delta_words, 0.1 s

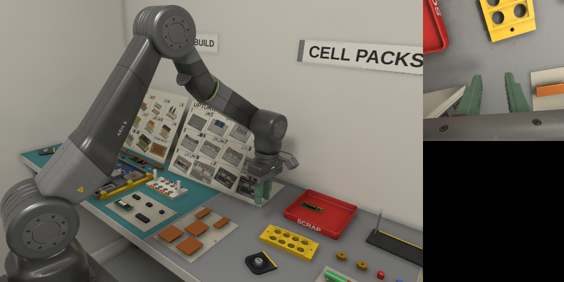R 166 470 781, 0 100 0, -71 0 -70, 29. Base. Camera 553, 1 35 93, 100 -3 0

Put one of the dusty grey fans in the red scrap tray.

R left 43 away 18 cw 2 B500500500
